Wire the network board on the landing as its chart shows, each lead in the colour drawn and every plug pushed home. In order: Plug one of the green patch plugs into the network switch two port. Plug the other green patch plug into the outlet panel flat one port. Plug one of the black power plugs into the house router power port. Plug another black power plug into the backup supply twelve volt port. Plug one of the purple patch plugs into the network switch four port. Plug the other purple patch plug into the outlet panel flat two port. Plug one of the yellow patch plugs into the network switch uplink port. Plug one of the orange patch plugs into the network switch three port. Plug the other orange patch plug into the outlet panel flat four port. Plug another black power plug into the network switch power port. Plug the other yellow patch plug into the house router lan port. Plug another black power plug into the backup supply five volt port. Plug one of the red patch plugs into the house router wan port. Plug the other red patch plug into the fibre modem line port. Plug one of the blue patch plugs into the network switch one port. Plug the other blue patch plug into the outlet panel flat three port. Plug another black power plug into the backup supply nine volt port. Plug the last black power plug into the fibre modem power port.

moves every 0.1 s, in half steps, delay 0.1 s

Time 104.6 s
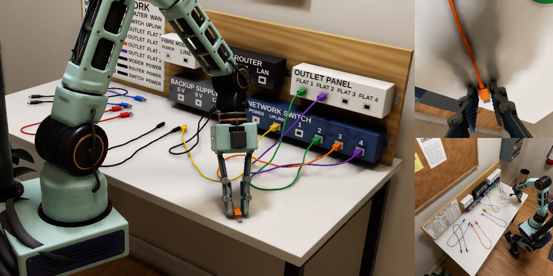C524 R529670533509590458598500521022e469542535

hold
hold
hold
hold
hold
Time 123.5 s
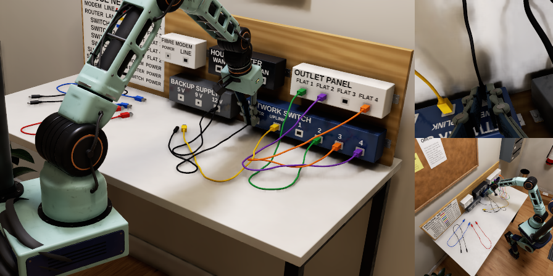C524 R543661640524591535419499558011e483555552

R514500518
R516498520
R516498520
hold
hold
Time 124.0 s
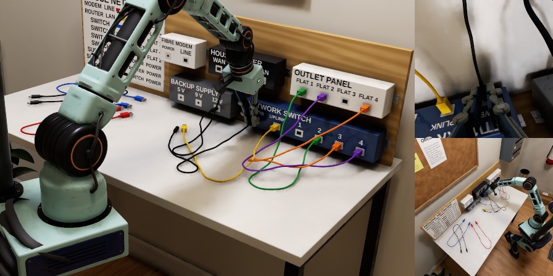C524 R543661641523592533419499559011e484557553

R512496516
R508496510
R506496506
R504496504
R504496504
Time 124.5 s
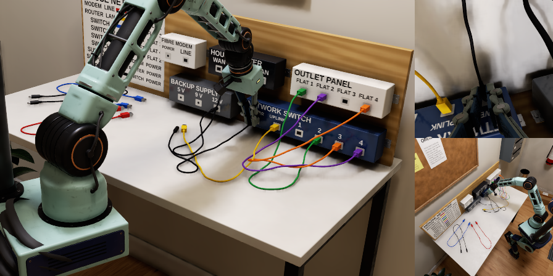C524 R543661641524591534419499558011e483556552

hold
hold
R504496504500500500500
R504494504498500502500
R506494510494500502500
R510492514494500504500
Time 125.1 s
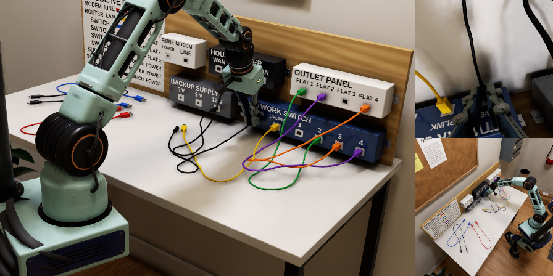C524 R543661641523592533419499558011e483556552

R512494516498500502500
R512496516
R514496518506500494500
R514498518
R510498514506500496500
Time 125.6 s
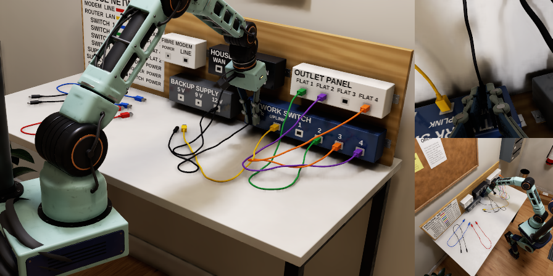C524 R544661642520594529419500558011e485559555

hold
R506498508
R502498504506500496500
R500498500
R498498498
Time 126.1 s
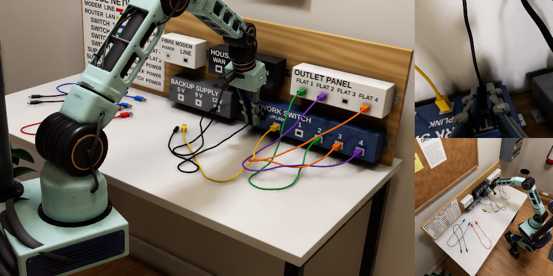C524 R544661642521593531419499558011e484557554

hold
R498498498
hold
hold
R498498498500500500521
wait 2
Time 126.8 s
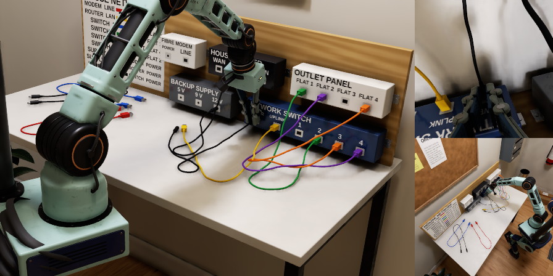C524 R544661641522592532419499558015e484557553

hold
hold
hold
R494494492
R486482480
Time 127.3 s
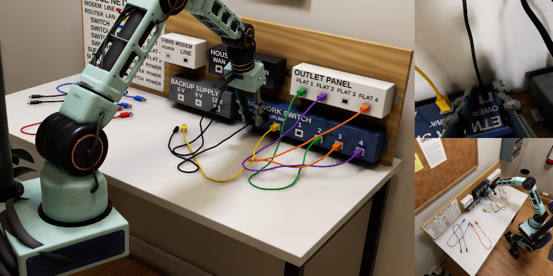C524 R543660641522592532419499558032e483556553

R473468464
R461464445
R451464431
R445470423
R439474417
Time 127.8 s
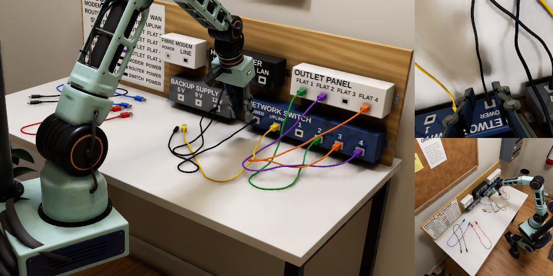C524 R532651625522592532419499558032e472544539

R437476417498498500500
R431470431498490500500
R427458457500478500500
R432448495500470500500
R443444543500466500500
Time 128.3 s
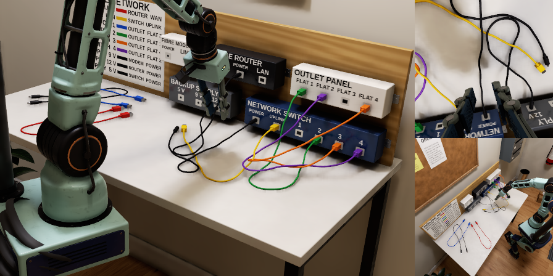C524 R513641611519591536411500546032e455537522

R453456579500464502500
R455472595500464502500
R457492595502466500500
R457512593502466500500
R465540582504466500500
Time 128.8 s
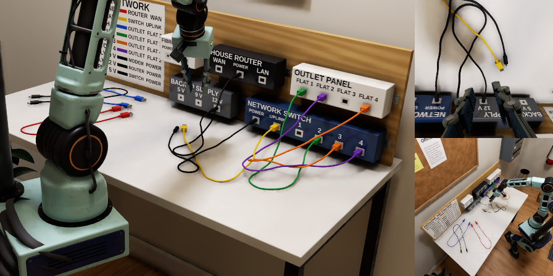C524 R501636634506591540401500516032e462540532

R473570566504466500500
R483584540504474500500
R492586522504484500500
R498574508502492498500
R500554500
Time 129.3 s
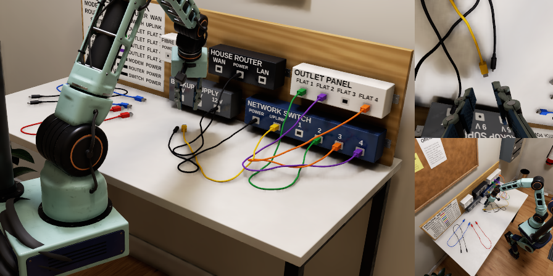C524 R497656645498591542400500495032e474547544

R500534498
R502514498
hold
hold
hold
R496508516500504502491
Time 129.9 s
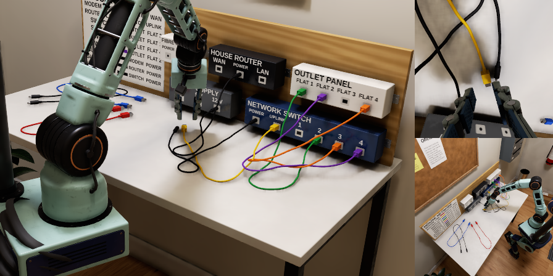C524 R497660645498591542400500495032e475548545

R492518534500508502500
R489522540500508500500
R491520536500508500500
R496526522
R498534508
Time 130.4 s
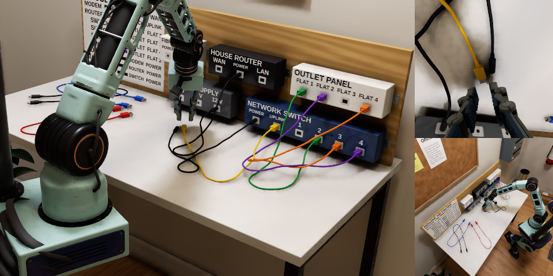C524 R495665652500591542400499501023e475552552

R500526500
R500514498
R500504488
R500502478
R500500472
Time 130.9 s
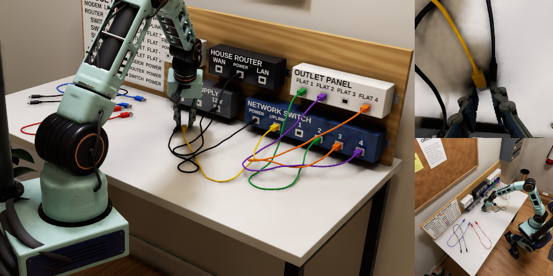C524 R495670652500591542400499501023e476553554

R500500472
R498500472
R498502476
R500504484500500500500
R500504496
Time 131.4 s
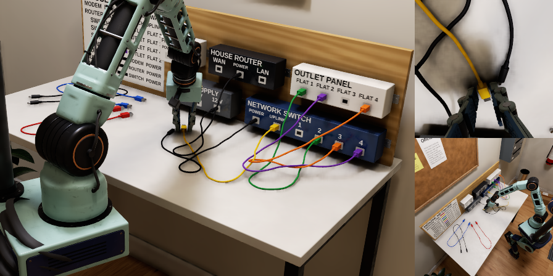C524 R494670645500591542400499501023e476551549

hold
hold
hold
R500502500500500500477
hold
hold
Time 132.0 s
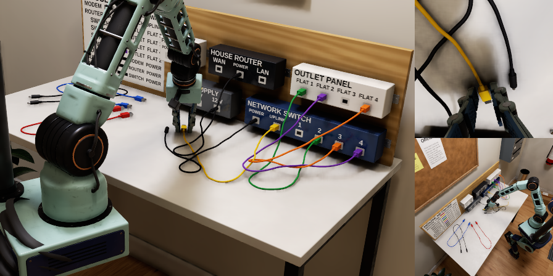C524 R495671644500590543400500501017e476551549

hold
hold
hold
hold
hold
R500480496
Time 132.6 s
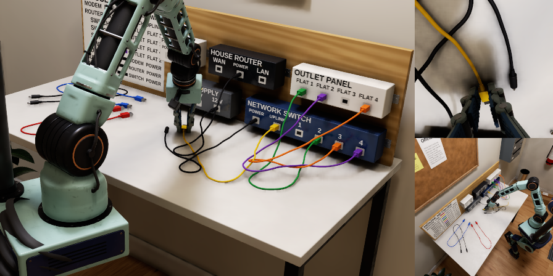C524 R495671644500590543400500501015e476551550

R500458492
R502434486500502500500
R502418482500506500500
R504404476500512500500
R506402470500520500500
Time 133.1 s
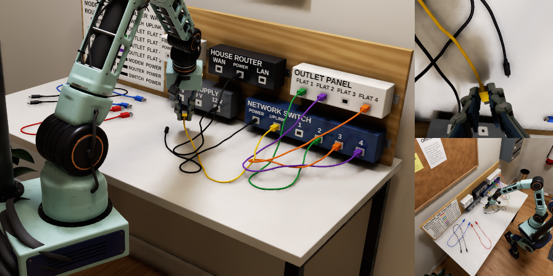C524 R495655641502590543400500505015e468543539

R517410458502524500500
R529424444502524500500
R543456429502522502500
R551486417500524502500
R567492421500524500500
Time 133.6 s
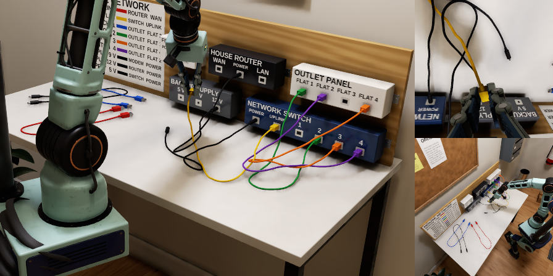C524 R503636626511590543403499526015e456537523

R577484437500524498500
R588476467500524498500
R594472497502524500500
R592480533500524500500
R583490559502524498500
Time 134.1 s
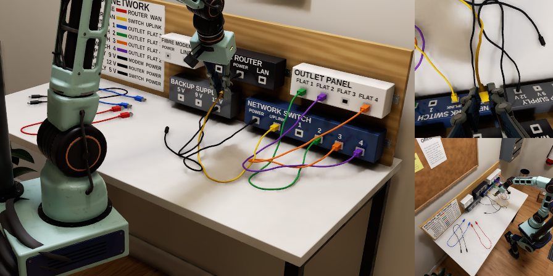C524 R525631616520589541412499547015e460538525

R567496571502520496500
R551500565502516496500
R537500551
R525500538
R512500520
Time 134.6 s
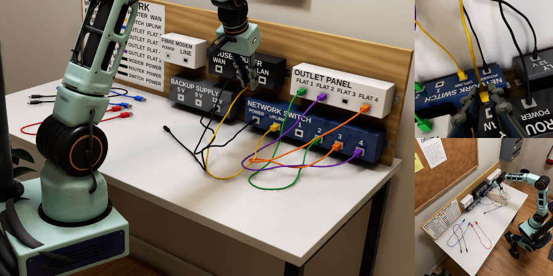C524 R540630632527589537419500559015e472544538

R502500506502500500500
hold
hold
R504500508
R510500514500500498500
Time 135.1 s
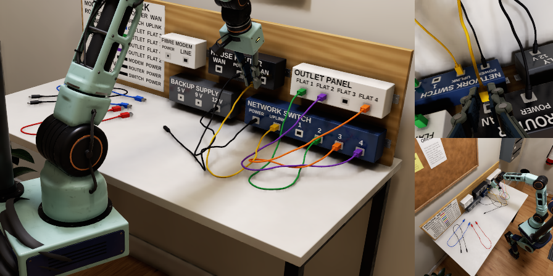C524 R541630634527588538419499559015e472544539

R510500514
R508498510
R506500506
R506502508
R506500508
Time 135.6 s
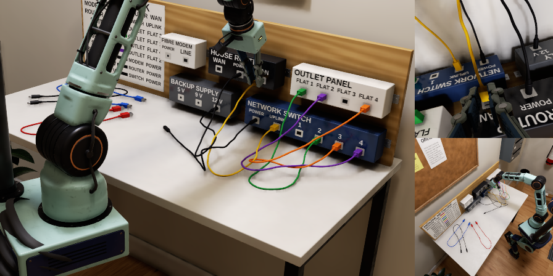C524 R543630636528588538419500559015e474546541

R506500508
hold
hold
hold
R506500510
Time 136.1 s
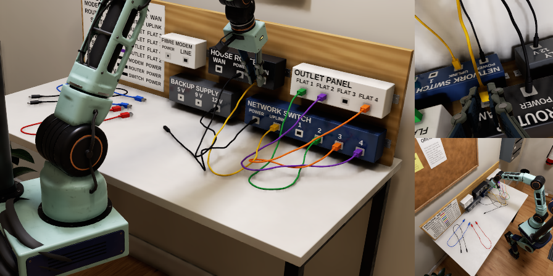C524 R544630637527588538419500559015e475546542

R510500514
R512500516
R514502518
R514502518
R510502514
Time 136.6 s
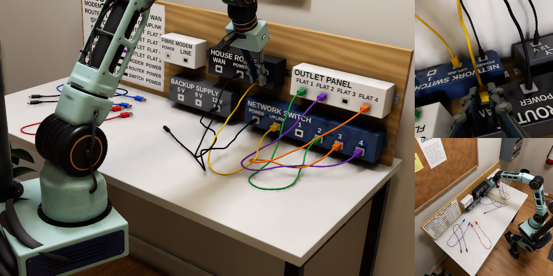C524 R545630639527589537419500559015e476548543

hold
hold
R506502508
R502502504
R500502500
R498502498
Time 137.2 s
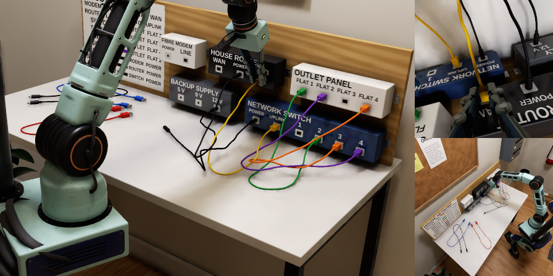C524 R545630639527588538419500559015e476547543

hold
hold
R498500498
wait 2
R498500498498500500517
hold
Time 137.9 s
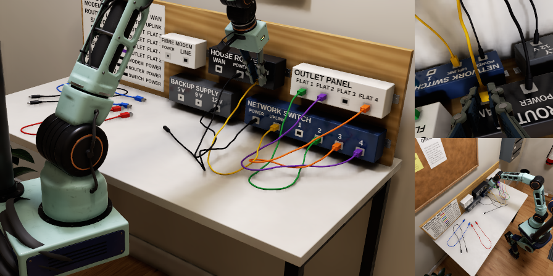C524 R545630639528588538419500559018e475547543

hold
hold
R496494494
R488480484
R476466468500496500500
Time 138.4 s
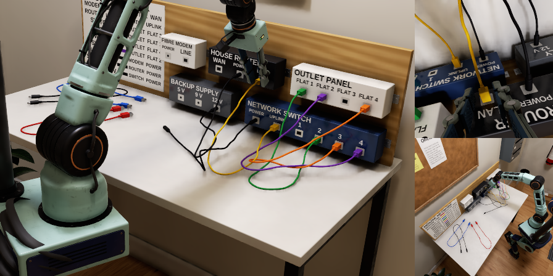C524 R544628637528588538419500559032e474546541

R465458451500492500500
R457464441500484502500
R449478439498474502500
R439498453498466502500
R426518479498464502500
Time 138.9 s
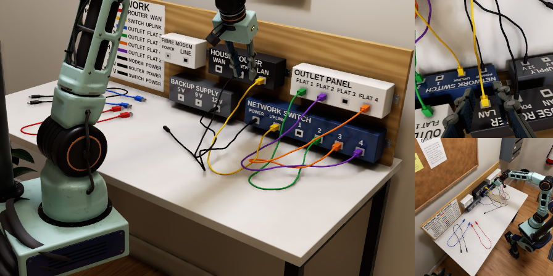C524 R531621623520588542410500543032e463539527

R424532505498464502500
R424538523496464502500
R428538529496464500500
R429540535498464500500
R431540537498464502500
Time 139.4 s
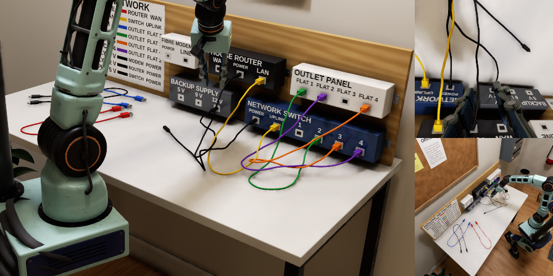C524 R511631628505589544401501510032e462539527

R431542539498466502500
R431544539498466500500
R435546537500464500500
R439552535500464502500
R446558531498466500500
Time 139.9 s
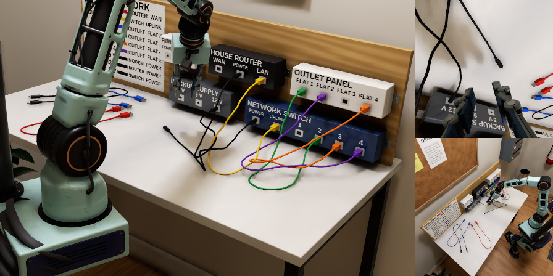C524 R493643638490590542403500477032e470543535

R454562527498466500500
R466562522500470500500
R484556512500478500500
R492546504500486500500
R498528500500494500500
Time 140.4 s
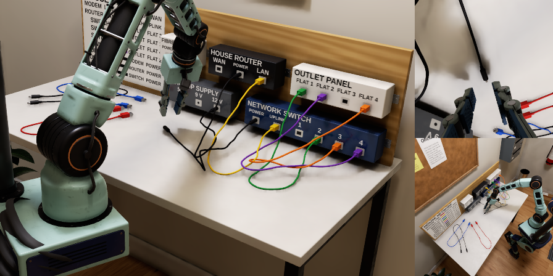C524 R485659643480591537411500454032e479549545

R500512498
hold
hold
R494516506
R490534510502500500500
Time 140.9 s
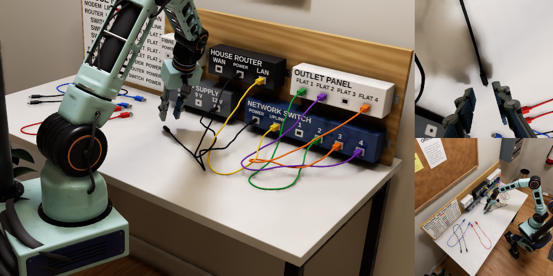C524 R484662644480591537411500453032e480551546

R492542508
R498540502
R500528500
R500518500
hold
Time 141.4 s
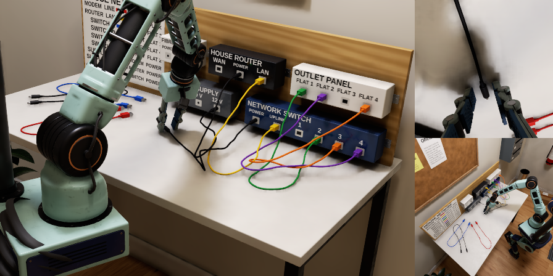C524 R483671645480590538412500453032e483554549

hold
hold
R500502500500500500490
R500502500500500500490
R500502500500500500490
R498502500500500500490
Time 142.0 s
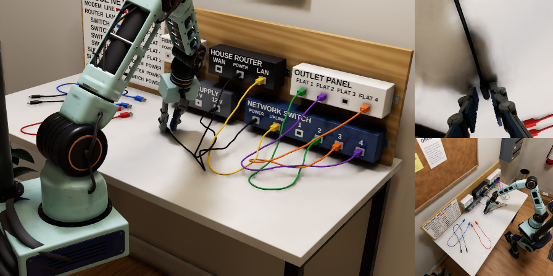C524 R483671645480590538412500453022e483554549

R498502500500500500490
R500500500500500500486
hold
hold
hold
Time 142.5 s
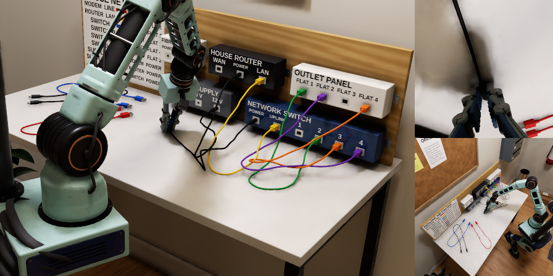C524 R483671645480590538412500453011e483554549

hold
hold
hold
R500480500
R498460500500502500500
R496442502500508500500
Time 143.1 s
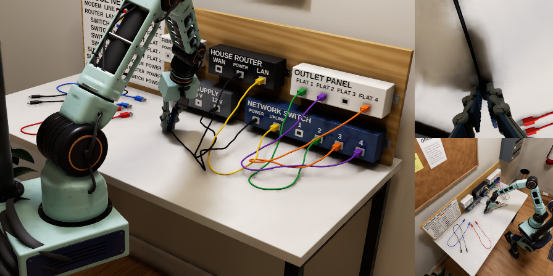C524 R483666645481590538411500454011e481552548

R494436502500514500500
R490436504500524500500
R484448506500532500500
R476460512500536500500
R470468518500536500500
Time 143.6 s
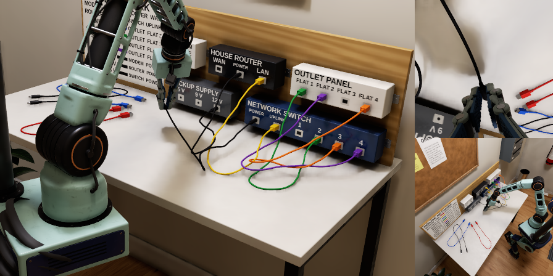C524 R480653646489590542404500473011e471546543

R466484524500536500500
R466500530500536500500
R477510538500536500500
R491514544502536500500
R503518546502536500500
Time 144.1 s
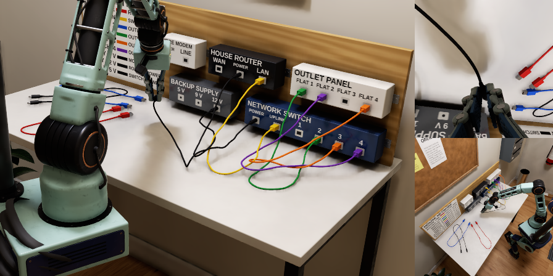C524 R473651655505590543401500510011e458545549

R511516544502536500500
R515516542502536500500
R519518542502536500500
R521518540502536498500
R521516540502536498500
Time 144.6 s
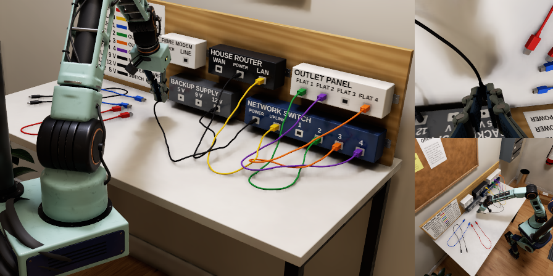C524 R477656666517590540408500540011e452550559

R523516540500532500500
R525516540500524500500
R525516536502514500500
R522512528
R512508516
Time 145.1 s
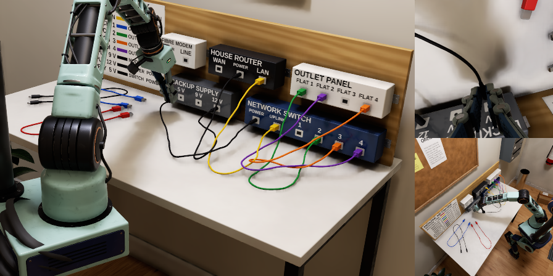C524 R483660676526590536419500559011e448560572

hold
R500498500
hold
hold
R504500508498498500500
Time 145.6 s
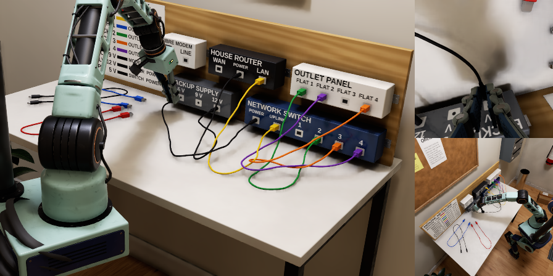C524 R484661677526590536419500559011e449561573

R508500516496498500500
R508502514
R506502510
R506498510
R506500508
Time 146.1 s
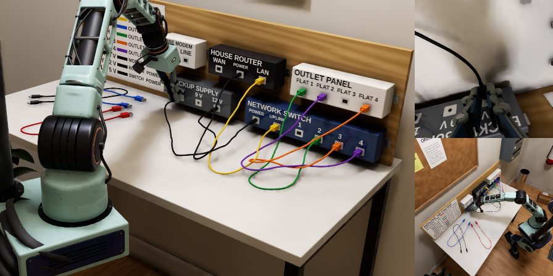C524 R486661681526590535419501558011e450564576

R506500508
R506500508
R506500508
hold
hold
R506500510
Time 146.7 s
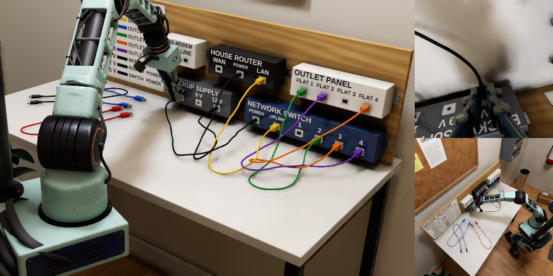C524 R486661681525591534419501558011e451565577

R510500514
R512500516
R514500518
R514500520
R514500518
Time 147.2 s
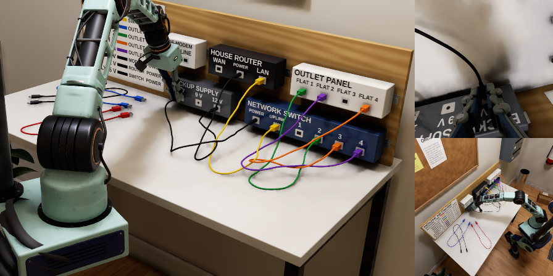C524 R487661683525591533419501558011e452567579

hold
hold
R508500510
R504500504
R502500502
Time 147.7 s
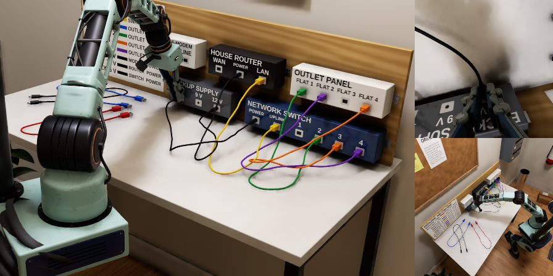C524 R487661683525591534419501558011e452567578

R500498498
hold
R500498498
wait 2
R498498498500500498521
hold
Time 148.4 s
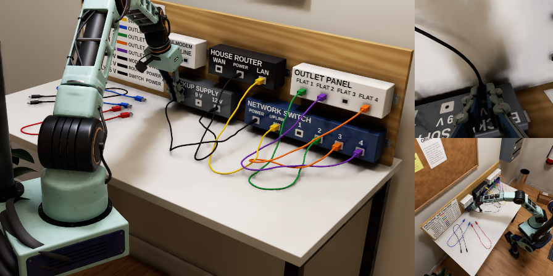C524 R487661683526590535419500558011e452566578

hold
hold
hold
hold
R496496492
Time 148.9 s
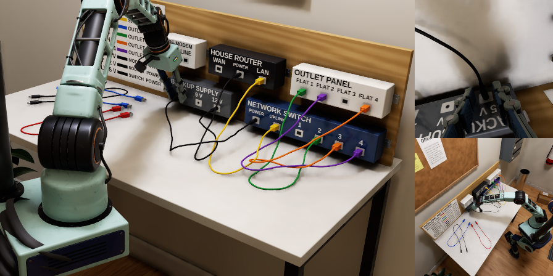C524 R487661682526590535419501558032e451566577

R486488478
R473476462500502500500
R461468447500504500500
R451464435498508502500
R445462427498514502500
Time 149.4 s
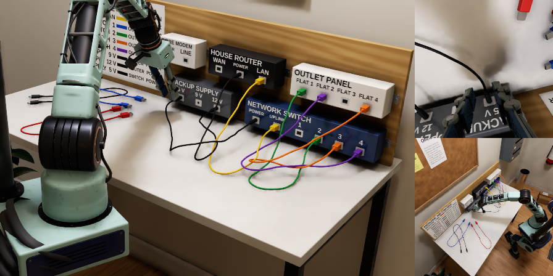C524 R479654671527590535420500561032e445555567

R439464425498518500500
R431470429498520500500
R423478449498520502500
R410486477496520502500
R408502509496518500500
